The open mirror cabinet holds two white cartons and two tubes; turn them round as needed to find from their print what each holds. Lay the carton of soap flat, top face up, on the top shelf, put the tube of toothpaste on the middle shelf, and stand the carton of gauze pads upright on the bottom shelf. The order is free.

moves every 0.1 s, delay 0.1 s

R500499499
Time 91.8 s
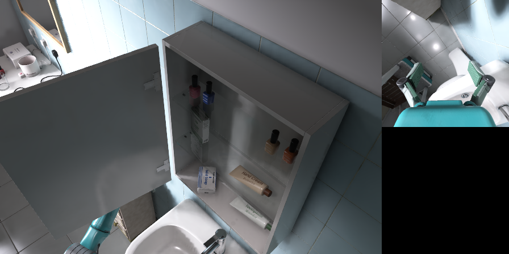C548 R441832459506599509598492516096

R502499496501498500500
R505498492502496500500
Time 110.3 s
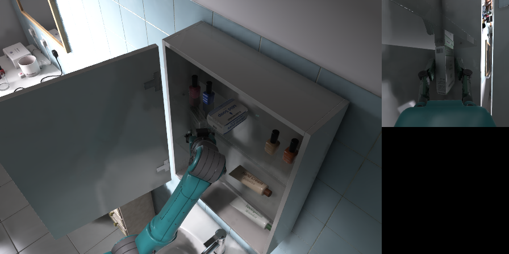C548 R505691421494550586400500494046

R495499496
hold
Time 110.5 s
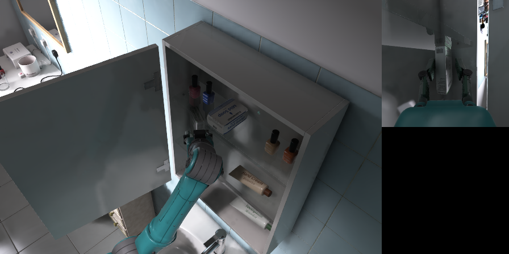C548 R504691420494550586400500494046

hold
R500498504500498500500
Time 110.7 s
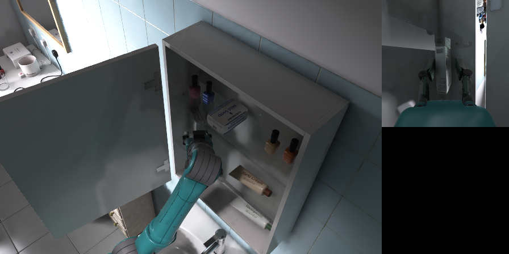C548 R503691420494550586400500494046

R502498508500497500500
R502498510500497500500
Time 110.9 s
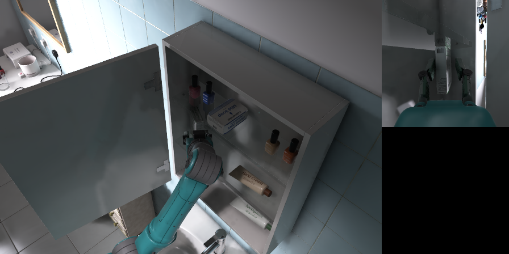C548 R504691421493550586400500492046

R502498509500497500500
R501498505
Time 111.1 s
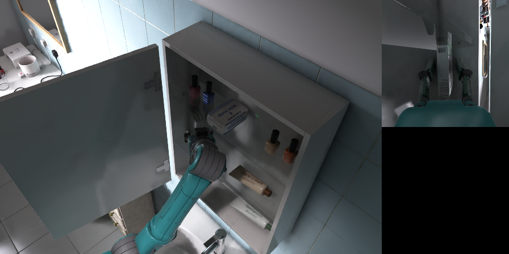C548 R504691423491550586401500490046

hold
hold
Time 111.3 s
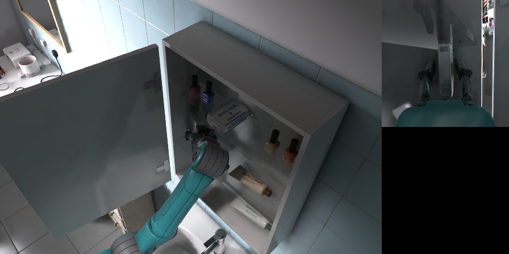C548 R505691425489550586401500488046

R498499499500500499478
hold
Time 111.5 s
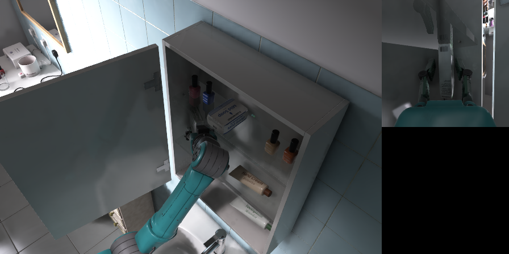C548 R505691425490550586401500488046

R499498500
hold
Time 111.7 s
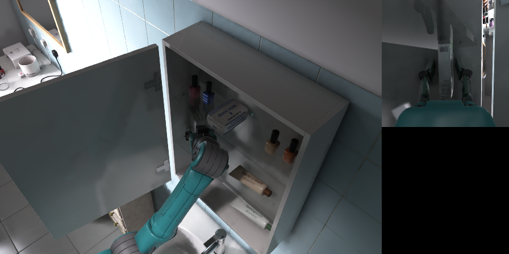C548 R505691425490550586401500488045

hold
hold
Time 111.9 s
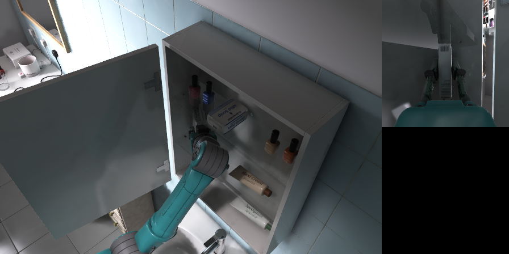C548 R505690425490550586401500488025

hold
hold
R495494495501500500500
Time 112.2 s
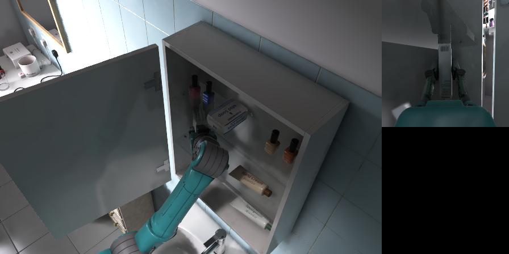C548 R505690425490550586401500488025

R490489489502501500500
R482490477503503501500
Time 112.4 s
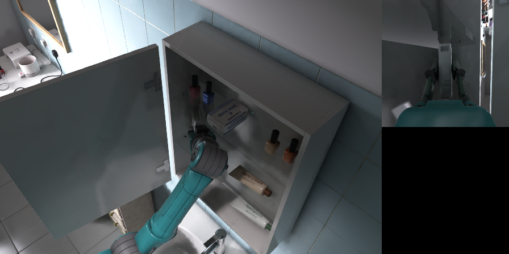C548 R504689423490549586401501488025

R474495466505504501500
R470498459506506500500
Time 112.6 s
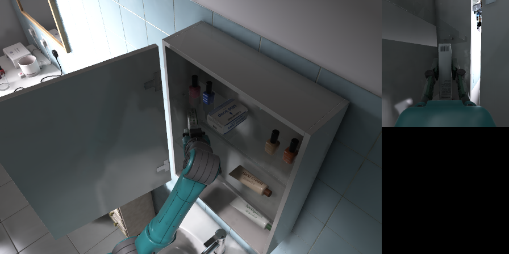C548 R499687418493547588400500492025

R469501459506507500500
R474509463505510501500
